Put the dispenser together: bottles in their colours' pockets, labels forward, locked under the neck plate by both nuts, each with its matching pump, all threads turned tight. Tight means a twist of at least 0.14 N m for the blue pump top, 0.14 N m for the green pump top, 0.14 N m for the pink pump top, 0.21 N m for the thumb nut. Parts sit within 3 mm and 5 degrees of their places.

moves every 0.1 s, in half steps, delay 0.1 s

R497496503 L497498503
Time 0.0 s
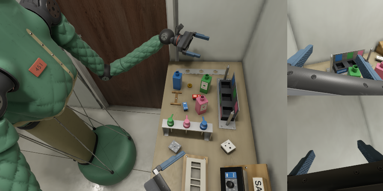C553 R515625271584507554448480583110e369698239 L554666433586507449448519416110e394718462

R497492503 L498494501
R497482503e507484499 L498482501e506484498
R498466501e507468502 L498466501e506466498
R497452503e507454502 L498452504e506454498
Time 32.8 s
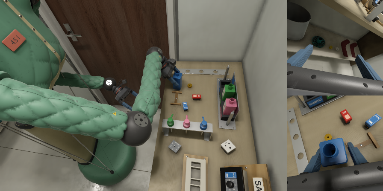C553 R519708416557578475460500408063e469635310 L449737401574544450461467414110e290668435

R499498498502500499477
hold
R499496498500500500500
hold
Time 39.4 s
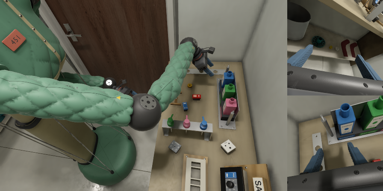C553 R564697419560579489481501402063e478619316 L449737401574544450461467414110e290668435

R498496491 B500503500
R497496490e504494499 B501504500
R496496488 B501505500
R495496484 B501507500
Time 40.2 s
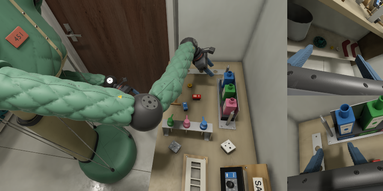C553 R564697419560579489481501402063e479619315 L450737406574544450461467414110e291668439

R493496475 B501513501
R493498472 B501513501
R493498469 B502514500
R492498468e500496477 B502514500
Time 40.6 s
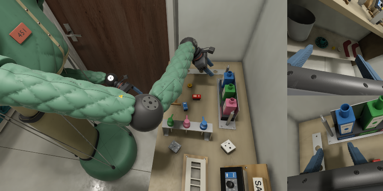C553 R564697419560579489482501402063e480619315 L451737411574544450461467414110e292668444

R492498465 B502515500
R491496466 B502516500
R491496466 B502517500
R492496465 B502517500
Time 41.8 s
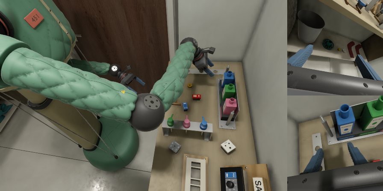C553 R565697419560579489482501402063e481618315 L456737432574544450462467414110e296668464

R491498464e497492474 B501517501
R490496469 B502516500
R492496468 B502516500
R493496469 B502515500
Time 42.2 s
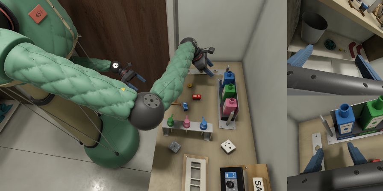C553 R564697419561579489482501402063e481617315 L457737439575544450462467414110e297668471

R493498472 B502514500
R493498472 B502513500
R494498474 B501513500
R494496477e499494486 B501512500
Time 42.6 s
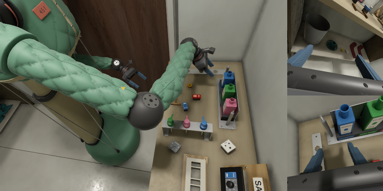C553 R565697419560579489482501402063e480616315 L458737444575544450462467414110e299668477

R492496478 B501511500
R493496482 B501510501
R493498482 B501509501
R496498485 B501507500
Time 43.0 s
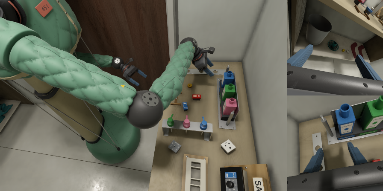C553 R564697419560579490482501402063e480615316 L459737449575544450462467414110e299668482

R497498487 B501506500
R497496490 B501505500
R495496491 B500504500
R496496495
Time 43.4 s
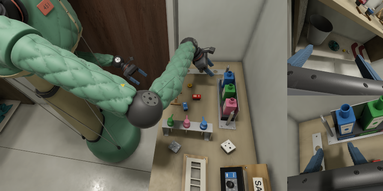C553 R565697419560579489482501402063e480615316 L459737451575544450462467414110e300668484

B500501500
hold
hold
hold
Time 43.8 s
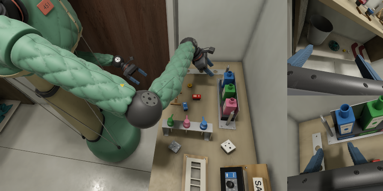C553 R564697419560579489482501402063e479615316 L459737452575544450462467414110e300668485

hold
hold
Re491518502
Re477544503
Re467560504
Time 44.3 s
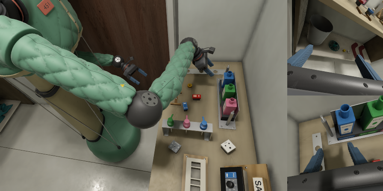C553 R564696419560579489482501402063e479616316 L459737452575544450462467414110e300668485

Re464562506
Re464562509
Re463564512
Re463560515
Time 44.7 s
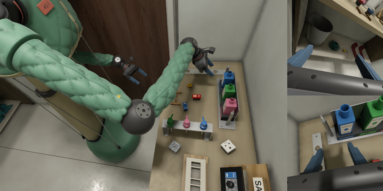C553 R564697419560579489482501402063e472629317 L459737452575544450462467414110e300668485

Re461560519
Re461558522
Re468550521
hold
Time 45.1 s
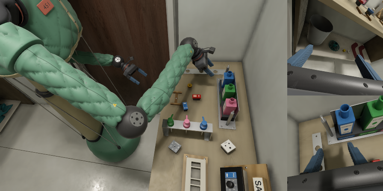C553 R564697419560579490482501402063e462643320 L459737452575544450462467414110e300668485

hold
hold
hold
hold
R492500509
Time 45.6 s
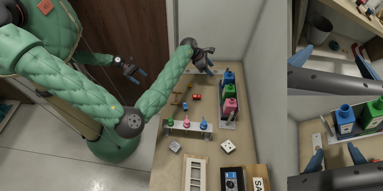C553 R564697419560579489482501402063e461644321 L459737452575544450462467414110e300668485

R485504520
R473512540
R461518557500500503500
R453526575
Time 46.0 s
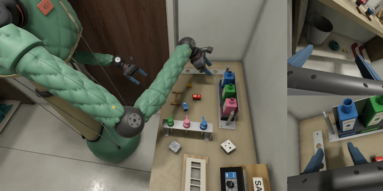C553 R562698423560579489482501402063e461646323 L459737452575544450462467414110e300668485

R450530582500502503500
R450530582e496526562
R459524567500502503500e500518554
R473520546
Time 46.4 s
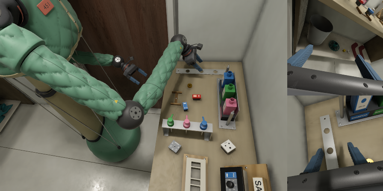C553 R552704439559580489481500402063e459652335 L459737452575544450462467414110e300668485

R483516527
R493506511
R497498503
hold
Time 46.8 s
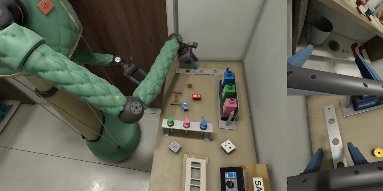C553 R548708446558581488481500402063e459654340 L459737452575544450462467414110e300668485

R499496498
R499498498
R503508497
R510520497
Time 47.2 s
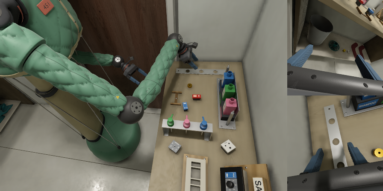C553 R548708445558581489481500402063e459654340 L459737452575544450462467414110e300668485

R519538495
R525550493e503502516
R525550493
R523538494
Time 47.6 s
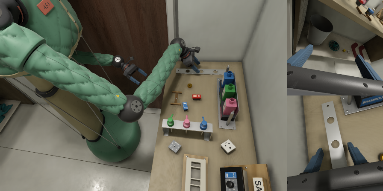C553 R554719444558581488480500402063e459655343 L459737452575544450462467414110e300669485

R516526497
R510516497
R503506497
hold
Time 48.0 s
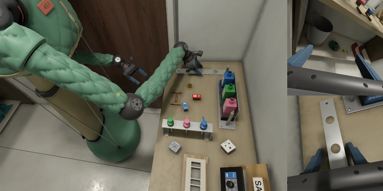C553 R556723444558581488480500402063e459656345 L459737452575544450462467414110e300668485

hold
R499496498500500500474
hold
hold
hold
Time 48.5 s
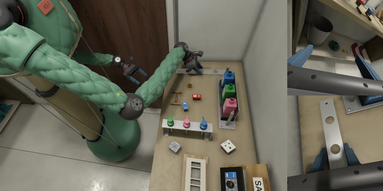C553 R557723444558581488481500402044e459656345 L459737452575544450462467414110e300668485

hold
R498486501500498500500
R499470498500494503490
R498450491498482507500e519474469
R495434481497470513500e525460446
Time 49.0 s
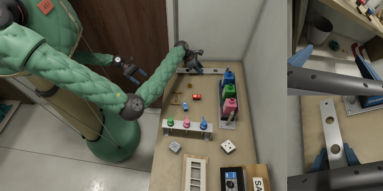C553 R557720443557582490484499401044e459655344 L459737452575544450462467414110e300668485

R495428468497460515500e526450427
R496426454497454515500e524442416
R499430444499452514500e518440411
R499434439499452511500e514438409
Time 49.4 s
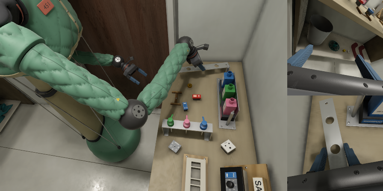C553 R556706436549587503513496401044e464646330 L459737452575544450462467414110e300668485

R501438438500452510500
R502442436502450509500
R506444431502450506500
R506450431504450505500
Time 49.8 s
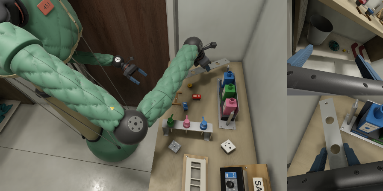C553 R557694423539590520547499412044e466633311 L459737452575544450462467414110e300668485

R510452430505450503500
R513456427507450499500
R518458424509450498500e488450440
R519466425509452495500e486460452
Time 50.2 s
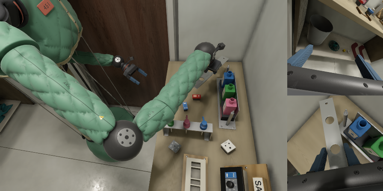C553 R559685408528589535575503434044e463622296 L459737451575544450462467414110e300668485

R526470427511454494500e487470462
R527480429512454493500
R534486431512456490500
R533494439512460490500
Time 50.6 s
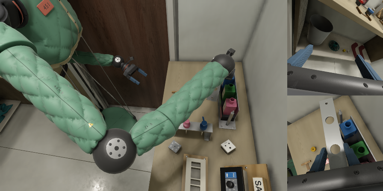C553 R565680393517585550593503463044e460615286 L459737451575544450462467414110e300668485

R524502460508472491500
R515504480505484493500
R505502493502492496500
hold
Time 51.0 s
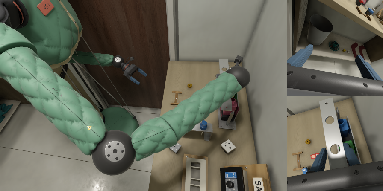C553 R570681385512581558598500480044e459617286 L459737451575544450462467414110e300668485

hold
hold
hold
R500496503
R499496506
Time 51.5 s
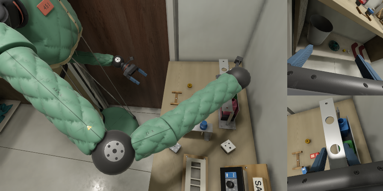C553 R570682385512581558598500481044e459617286 L459737451575544450462467414110e300668485

R499496506
hold
hold
R508498501
R520502499
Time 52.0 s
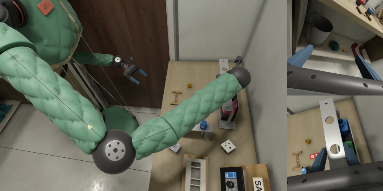C553 R570682385512581558598500481044e459617286 L459737452575544450462467414110e300668485

R533506496
R536508497
R526508497
R511508501
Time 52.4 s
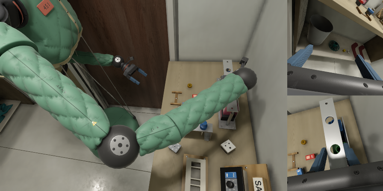C553 R577683384511581558598500481044e462618291 L459737452575544450462467414110e300668485

R500508500
R497508500
R497508500
R500508503e507502512
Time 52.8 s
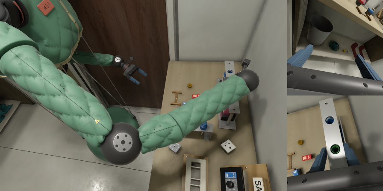C553 R578686384512581558598500481044e463619292 L459737451575544450462467414110e300668485

R500512503e507504512
R500516503e506508513
R497520503e504512515
R497514503
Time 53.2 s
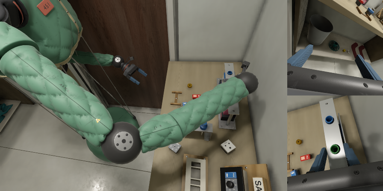C553 R578690384512581558598500481044e463620293 L459737452575544450462467414110e300668485

R497508503
hold
hold
R497500503500500500517
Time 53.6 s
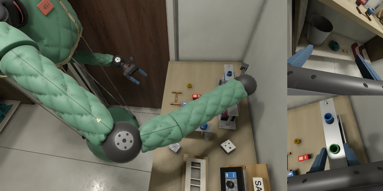C553 R578692384512581558598500481044e463621294 L459737452575544450462467414110e300668485

hold
hold
hold
R498496501
hold
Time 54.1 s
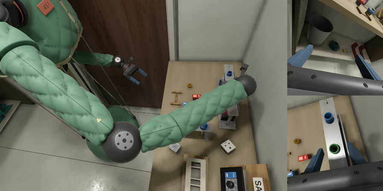C553 R578692384512580558598500481061e463621294 L459737451575544450462467414110e300668485

R497490497
R495480491
R492468484498502501500
R487458477495504504500
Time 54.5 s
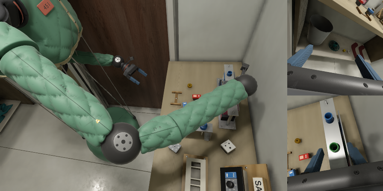C553 R578690383512581558598500481061e462620293 L459737452575544450462467414110e300668485

R473458483492510509500
R450468502487514513500
R428486525483520517500e495474475
R417502547480526519500
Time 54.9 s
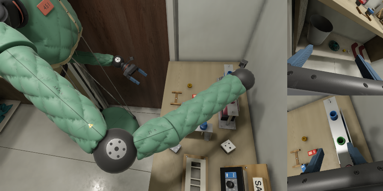C553 R571684381510585551596505472061e460615287 L459737451575544450462467414110e300668485

R413518561476532522500
R412532569474534521500
R418544574472536520500
R426548573471536518500
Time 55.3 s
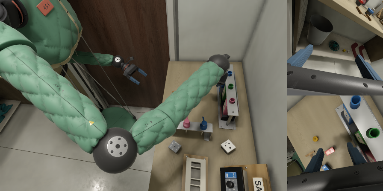C553 R553689393507594534586511450061e461613286 L459737452575544450462467414110e300669485

R431556577473536517500e537522565
R438558576473536514500
R447560571473534511500
R456556564476530509500
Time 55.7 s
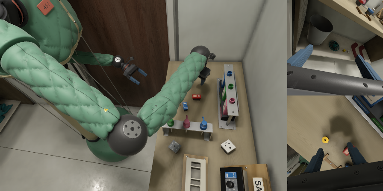C553 R540701408503599513569508428061e468617298 L459737452575544450462467414110e300668485

R468546546479524506500
R481530528487516503500
R491516515493510501500
hold
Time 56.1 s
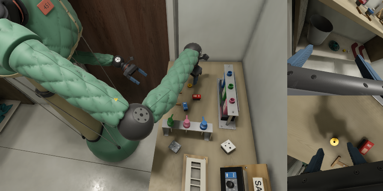C553 R534710416500600501557501418061e472624310 L459737452575544450462467414110e300668485

hold
hold
hold
R498506501500500500486
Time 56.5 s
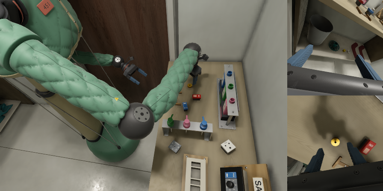C553 R534710417500600500556500417061e472624312 L459737452575544450462467414110e300668485

R498518501
R498536501
R498546501
R498544501e498516517
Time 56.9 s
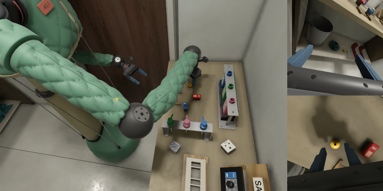C553 R534716417500600500556500417047e471626313 L459737452575544450462467414110e300668485

R498536501
R498524501
R496518501
R497506500
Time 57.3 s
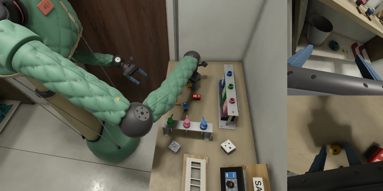C553 R534723416500600500556500417047e471629315 L459737452575544450462467414110e300668485

hold
hold
R498498501
R498498501500500500474
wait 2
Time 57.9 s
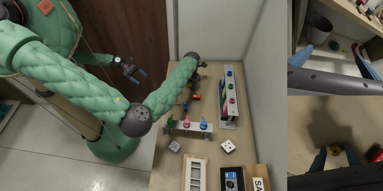C553 R534724416500600500556500417047e470630315 L459737452575544450462467414110e300668485

hold
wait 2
R498496501
R498488501500500500490
R500476500500498500500
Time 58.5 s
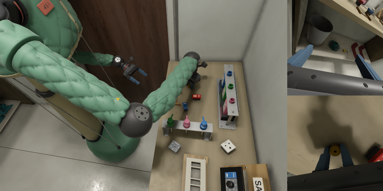C553 R534724416500600500556500417027e470630315 L459737452575544450462467414110e300668485

R507466502500494500500
R517460502500488500500
R534448503500480500500
R549434504500474500500
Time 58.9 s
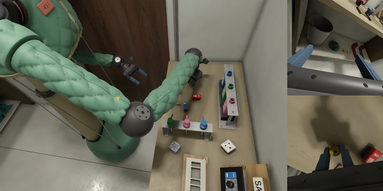C553 R537717417500600501561501421026e472627315 L459737452575544450462467414110e300668485

R563428505500468500500e540450521
R571426504499464498500
R575428506499464498500
R572434506500466500500
